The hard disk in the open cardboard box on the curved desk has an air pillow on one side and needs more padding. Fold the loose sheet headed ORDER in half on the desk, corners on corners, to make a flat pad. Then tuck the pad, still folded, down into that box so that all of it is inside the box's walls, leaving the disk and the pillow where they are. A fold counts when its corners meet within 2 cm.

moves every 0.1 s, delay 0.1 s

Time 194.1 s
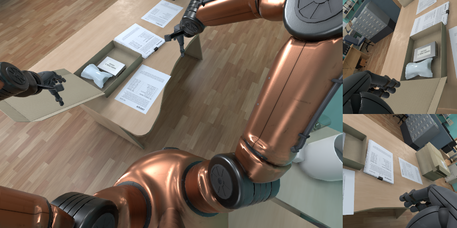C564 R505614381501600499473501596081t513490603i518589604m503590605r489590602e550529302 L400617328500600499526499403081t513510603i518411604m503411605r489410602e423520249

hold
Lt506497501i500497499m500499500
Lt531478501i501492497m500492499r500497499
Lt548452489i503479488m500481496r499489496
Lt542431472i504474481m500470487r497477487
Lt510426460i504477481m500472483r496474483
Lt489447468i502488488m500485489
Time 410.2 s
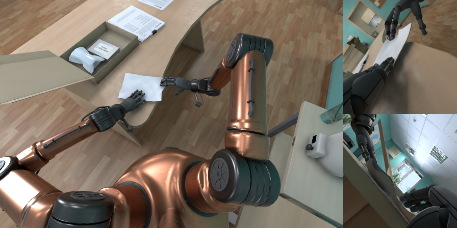C564 R494667365430571513431429513081t513490603i518589604m503589605r490590602e550580335 L454670339509597521459523412024t546413562i523380581m503371586r485377580e379622258

R500508504
R499504502
hold
R500501500 Lm505516513
Rm501500501
hold
Lm505515513
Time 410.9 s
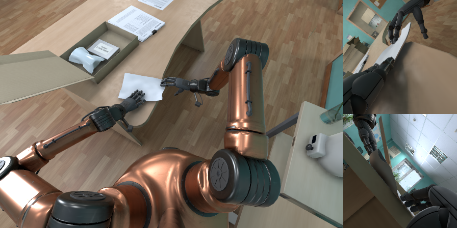C564 R494670367430570513431429513081t513490603i518589604m503591605r490590602e549584336 L454670339509597521459523412024t546413562i523380581m504372586r485377580e379622258

hold
Rm500498500
hold
Lm505515514
hold
hold
Rm500498500
hold
Rm500497501
hold
hold
Ri501499500 Lm504515513
Ri500499500
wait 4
Rm501496500
hold
Lm504515512
Ri500498500
Ri500497501
Ri500496501m500497501
Ri500494502m500497501
Ri500493502 Lm504514513
Ri500492502
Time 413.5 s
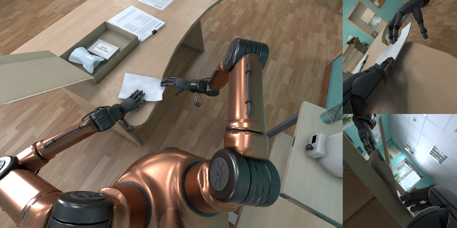C564 R494670367430570513431429513081t513489603i518588604m504590605r490590602e549584336 L454670339509597520459522412024t546413562i523380581m504371585r485377580e379622258

Ri499491502
Ri499491502
Ri499490502 Lm503515514
Ri500489503m500498501
Ri500488503m500499501
hold
L500505499
Rm499500500 L500495500496502502500
Rm499500499 L500481501496503502500
L500477507497507502500
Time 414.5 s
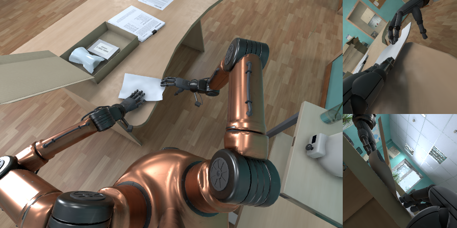C564 R494669367430570513431429513081t513489603i518586605m503588606r490590602e549584336 L454669339509598520458522412023t546413562i523380581m505374589r485377580e379620259

Rm500501499 L501480515498514501500m500502501
L503487522498517501500m497490491
L505493525498518501500m497487488
Ri499489502e499500500 L506497526499518500500e516459533
Re499500500 L504498528500517500500m499495495e517477528
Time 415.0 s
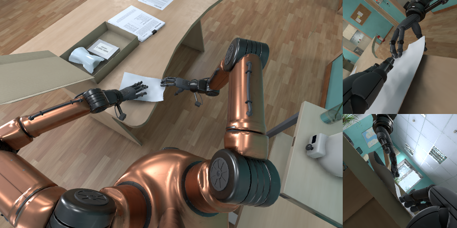C564 R494669367430570513431429513081t513489603i518586605m503589605r490590602e549584335 L455661347511598514437517424022t546413562i523380581m505376591r485377580e380598271

L504500528500516500500e514506522
L507503527500517500500
L508510520500514500500
L506518511500508500500
L503521504500504500500
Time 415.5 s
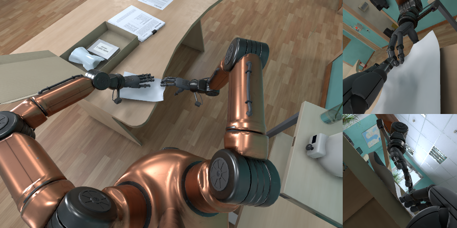C564 R494669367430570513431429513081t513489603i518586605m503589605r490590602e549584335 L458662361514598510418517446025t546413562i523380581m504371586r485377580e389601284

L501521501
R501499501500499500500 L500515500
R502495502500496502500 L500507500
R507495501501495506500 Li500500501
R514499497502497512500 Lm500504505
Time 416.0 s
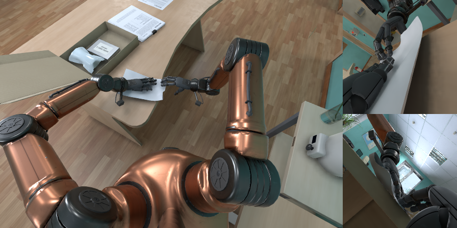C564 R494668367428569511432427511081t513489603i517580606m503589605r490590602e549584336 L459670362516598510416518449027t546413562i523379580m504368582r485377580e391608285

R516507496502500516500i500502500 Li499502503
R514515497503500517500i501511498 Lm499505506
R506521498503500518500i501512497 Lm499506507
R497525500502500518500i501509497
R494519501502500514500 Li499503503m499507508
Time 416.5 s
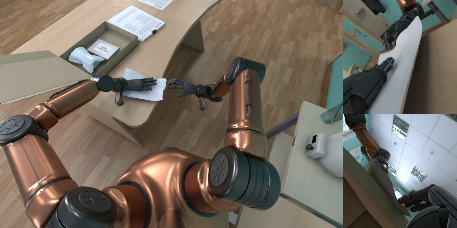C564 R500671366414549512451413506081t513490603i517583606m503589605r490590602e556605334 L459670362516598510416519449027t546413562i523378580m504368582r485377580e390609285

R497508501
Ri500501500 Li499503503m499508508
Lm499508509
Lm500508509
R496500501 Lm500508509
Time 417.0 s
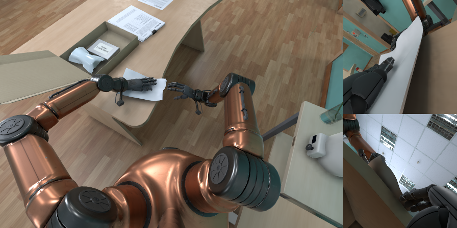C564 R498677366407534513466406505081t513489603i518589604m503589605r490590602e555617332 L459670362516598510416519449026t546413562i522380581m504370583r485377580e390609285

R490500503 Lm500509509
R488499503
R491497503 Lm499510509
R496495502 Lm499510510
R499493501500500499500
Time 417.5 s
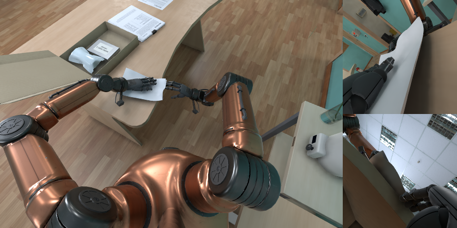C564 R494676367407534513466406505081t513489603i518589604m503589605r490590602e552617332 L459670362516598511416520449025t546413562i522380582m503370584r485377580e390609285

R500492500499500497500 Lm500510510
R500491500499500496500
R499490500499500495500 Lm500510511
R498490501499500494500 Li500501502
R497490502499500493500 Lm500511511
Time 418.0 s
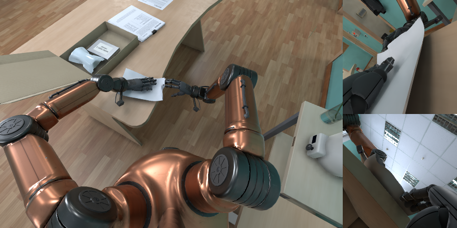C564 R493672367410541512460409506081t513489603i518589604m503589605r490590602e553609334 L459670362517598511416520449025t546413562i522380582m504370584r485377580e390609285

R496491503499500491500
R495492503499500491500 Lm500511511
R495494503499500491500 Li499500500m500511511
R495496503499500491500
R495497502498500491500
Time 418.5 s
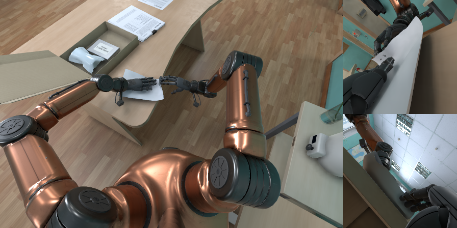C564 R492668368416554512447416507081t513489603i518589604m503589605r490590602e551596336 L459669362517598511416520449025t546413562i523380582m504370585r485377580e390609285

R497498501499500493500 Lm499512511
R499499501
Li500500499
hold
Rm501501501 Lm500512512
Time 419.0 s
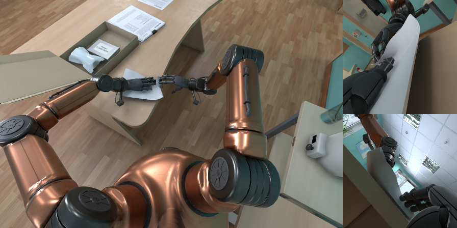C564 R491668369422561511439421508081t513489603i518589604m503589605r490590602e549590336 L459669362517598511416520449025t546413562i522380582m504371585r485377580e390609285

hold
L498503499
R498500500499500498500 L496498500
R497500501499500496500 L492492500m499513512
R496501501499500495500 L489488499m499511510
R497502501499500495500m499499499 L489487497m499507506
